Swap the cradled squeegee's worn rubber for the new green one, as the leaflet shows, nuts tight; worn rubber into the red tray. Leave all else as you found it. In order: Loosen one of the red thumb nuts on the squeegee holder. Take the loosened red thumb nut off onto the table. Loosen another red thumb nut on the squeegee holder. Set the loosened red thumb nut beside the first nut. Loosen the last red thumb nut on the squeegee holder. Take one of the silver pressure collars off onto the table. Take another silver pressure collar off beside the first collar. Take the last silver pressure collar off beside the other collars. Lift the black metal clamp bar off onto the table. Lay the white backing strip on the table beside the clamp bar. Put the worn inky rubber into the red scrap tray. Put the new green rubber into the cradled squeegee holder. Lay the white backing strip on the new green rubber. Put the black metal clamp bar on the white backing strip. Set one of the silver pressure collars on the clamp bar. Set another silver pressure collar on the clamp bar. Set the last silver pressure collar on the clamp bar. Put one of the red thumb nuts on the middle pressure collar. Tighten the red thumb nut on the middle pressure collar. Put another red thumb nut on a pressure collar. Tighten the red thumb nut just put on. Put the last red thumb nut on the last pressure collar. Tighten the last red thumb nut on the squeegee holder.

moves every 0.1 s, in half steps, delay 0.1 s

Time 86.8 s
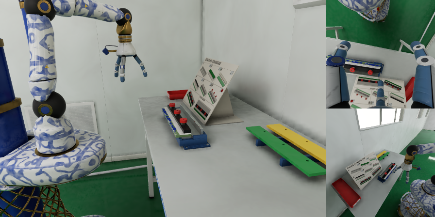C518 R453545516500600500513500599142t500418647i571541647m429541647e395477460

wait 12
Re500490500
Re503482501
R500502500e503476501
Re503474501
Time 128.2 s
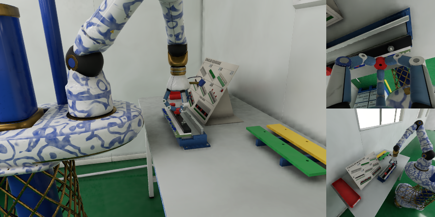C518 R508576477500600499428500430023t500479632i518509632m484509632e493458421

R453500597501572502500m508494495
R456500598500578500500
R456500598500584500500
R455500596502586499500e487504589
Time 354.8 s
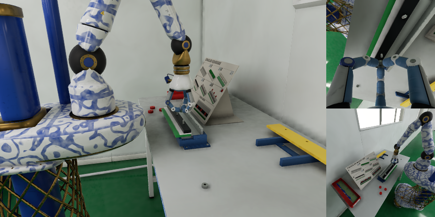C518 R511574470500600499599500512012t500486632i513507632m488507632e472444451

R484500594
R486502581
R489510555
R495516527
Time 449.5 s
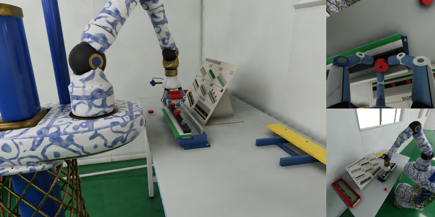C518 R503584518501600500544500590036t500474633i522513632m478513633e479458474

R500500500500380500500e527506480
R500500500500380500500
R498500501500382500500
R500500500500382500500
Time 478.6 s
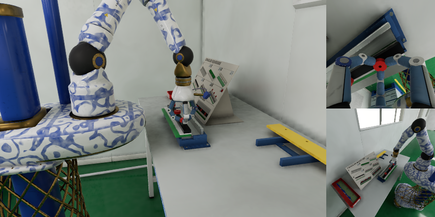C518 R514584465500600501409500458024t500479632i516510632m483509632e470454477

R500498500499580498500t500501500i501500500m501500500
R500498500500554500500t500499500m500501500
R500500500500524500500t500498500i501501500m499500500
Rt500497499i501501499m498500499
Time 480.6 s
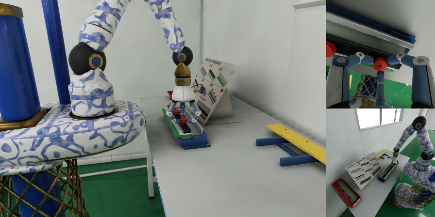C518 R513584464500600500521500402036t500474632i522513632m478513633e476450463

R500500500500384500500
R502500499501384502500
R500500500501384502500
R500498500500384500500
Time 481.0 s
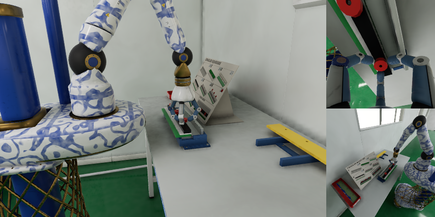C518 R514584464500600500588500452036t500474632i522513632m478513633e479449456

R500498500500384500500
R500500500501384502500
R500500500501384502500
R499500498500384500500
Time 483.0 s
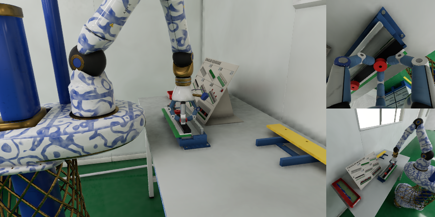C518 R514584464500600499420499440028t500478632i519511633m481511633e492456421

R500500500500444500500t500500501i496497500m504497500
R500500500500474500500t500499499i499500499m501500499
Rt500502498i496498497m505498497
Rt500506496i492495494m509496494
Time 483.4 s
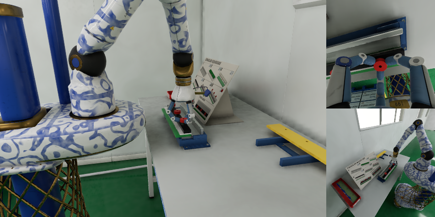C518 R514584463500600500445500416026t500478633i517510633m482510633e493457418

Rt500505497i493496495m508496495
R500498500500514500500
R500498500500538500500
R498498501500566500500
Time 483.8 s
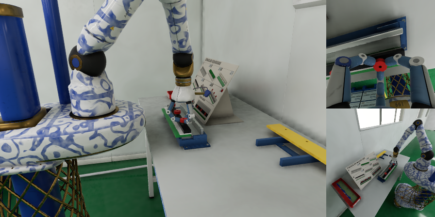C518 R514584463500600500439500421024t500479632i517509632m483510632e493457419

R500498500500592500500i493496496
R500498500498606501500t500505498i492496496m508495495
R500498500498610501500t500506497i491495495m509494494
R500500500500612500500i490495494m510494494
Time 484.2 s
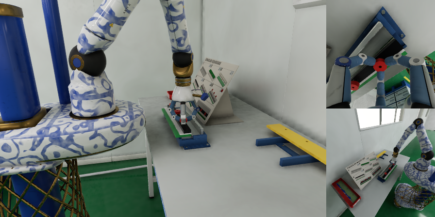C518 R514584464500600499403500477024t500479632i517509632m483510632e490453427

R500498500500612500500
R499498498500610500500t500506497i490496494
R501498497500610500500
R501498497500610500500m509493494
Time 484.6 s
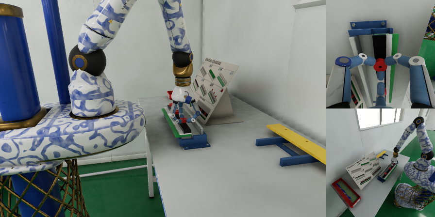C518 R514584464500600500416500555023t500480632i517509632m483510632e487451434

R499498498500612500500
R499498498501612502500
R499498498501610502500
R499498498500610500500
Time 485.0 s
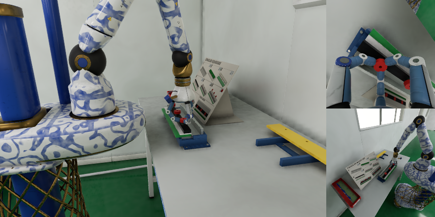C518 R513584464500600500483500599023t500480632i517509632m483510632e484449441

R499498498500612500500
R499498498500612500500
R501498497500610500500
R499498498500610500500
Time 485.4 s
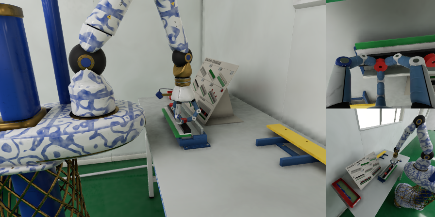C518 R514584464501600500560500580023t500480632i517509632m483510632e482449448

R499498498500612500500
R499498498499612498500
R499498498499610498500
R499498498500610500500
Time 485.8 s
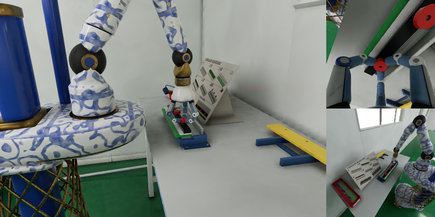C518 R514584464501600499599499510023t500480632i517509632m483510632e479449455

R499498498500610500500
R499498498500612500500
R497498499499612498500
R497498499499610498500
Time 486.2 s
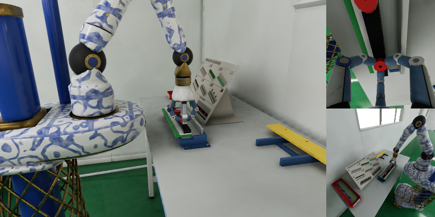C518 R514584464500600499575500434023t500479632i517508632m483510632e477450461

R497498499500610500500
R499498498500610500500i489497494m508492494
R499498498500610500500
R497498499499610498500
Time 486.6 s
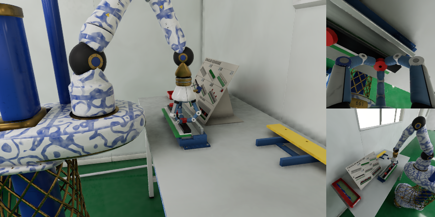C518 R514584465499600500504500400023t500479632i517509632m483509632e475451467

R497498499499610498500
R497498499499612498500
R499498498499612498500
R500498500499610498500
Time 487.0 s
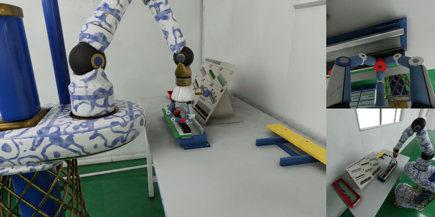C518 R514584465499600501430500429023t500479632i516509632m483509632e472453474

R499498498500610500500
R500498500500600500500t500503498i495498497m505497497
R500498500498580501500t500499500i500499500m501500500
R500498500497552499500i501500500m500501500
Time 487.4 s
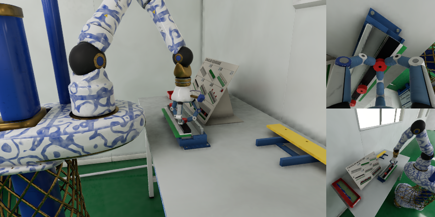C518 R514584465500600501400500497024t500479632i516509632m482509633e469456481

R502500499499524498500t500498500i501501500m499500500
Rt500498500i501502500m498500500
Rt500497500i502502499m497500499
Rt500497500i504503499m496501499
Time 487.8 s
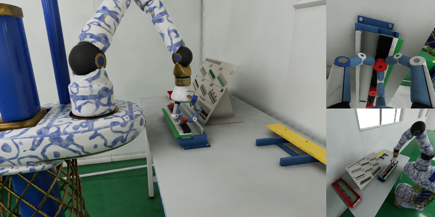C518 R514584465501600501401501514029t500477632i519510633m480511633e469457482

Ri503502500
hold
R497500499501486502500i501501500m500501500
R497500499501460502500i501501500
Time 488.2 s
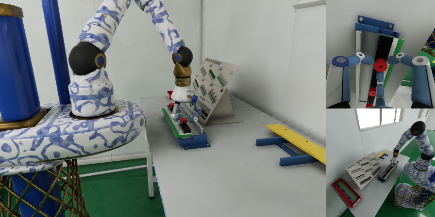C518 R514584465501600501401501512035t500474632i522512632m477512632e469457481

R500498500500430500500m500501500
R500498500500404500500
R500500500500388500500
R502500499500384500500
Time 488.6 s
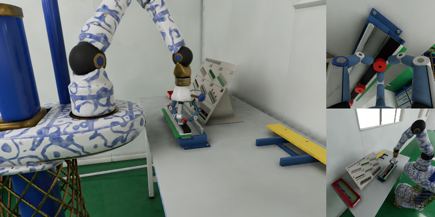C518 R513584465500600501410500457036t500474632i523513632m477513632e471454475

R500500500500382500500
R499500498500382500500
R500498500500382500500
R500498500500384500500
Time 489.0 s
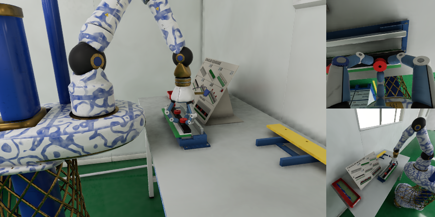C518 R513584464500600501474501403036t500474632i523513632m477513632e475451467

R500500500500384500500
R500500500501384502500
R502498499501382502500
R500498500500382500500
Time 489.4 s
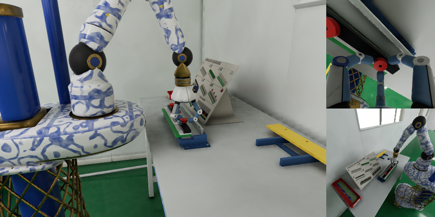C518 R514584464500600500557500418036t500474632i523513632m477513632e477449460

R500500500500384500500
R500500500501384502500
R500500500501384502500
R499500498500384500500
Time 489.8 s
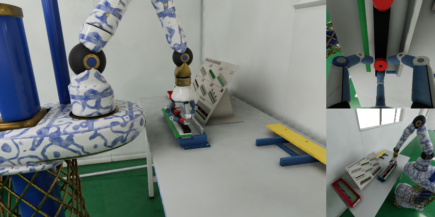C518 R514584464500600500599500490036t500474632i523513632m477513632e480449454

R500500500500382500500
R500500500501382502500
R500500500501384502500
R500498500501384502500
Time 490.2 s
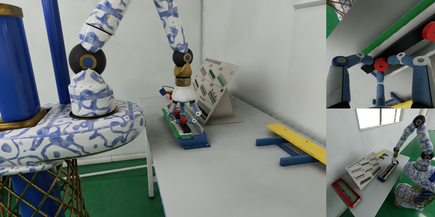C518 R514584464500600500572501569036t500474632i523513632m477513632e483449447

R500498500502384499500
R500500500502384499500
R498500501500384500500
R500500500500382500500
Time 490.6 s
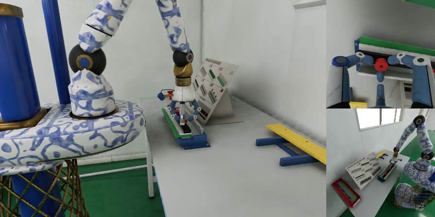C518 R514584464500600500494500600036t500474632i523513632m477513632e485450440

R500500500500382500500
R500500500502384499500
R498500501502384499500
R500500500500384500500e512510468
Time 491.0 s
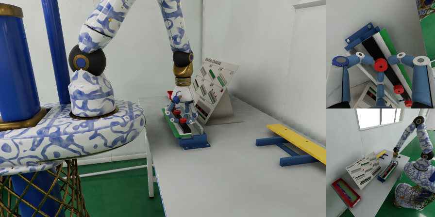C518 R514584464500600500420500560036t500474632i523513632m477513632e488451433

R500498500500384500500
R500500500502382499500
R500500500502382499500t500505500i496498500m504498500
R500500500502384499500
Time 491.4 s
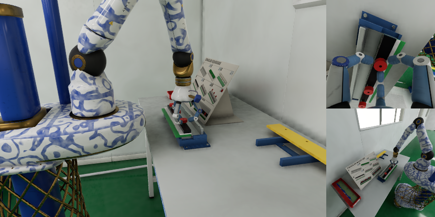C518 R514584464500600500402500478036t500474632i523513632m477513632e491454425

R500498500500396500500i496498500m504498500
R500500500500416500500t500503500i496497500m504498500
R500500500502444499500t500498500i496497500m504498500
R500500500502474499500i498499500m500501500
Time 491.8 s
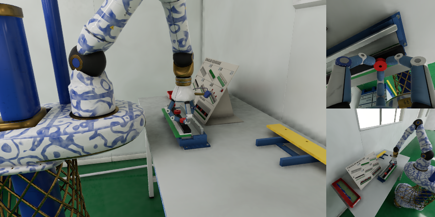C518 R514584464499600500439499420026t500479632i518511633m482510633e493457418

Rt500502499i497498498m504498498
Rt500506498i493496495m508496495
Rt500506498
R500500500500514500500i492495495m509496495
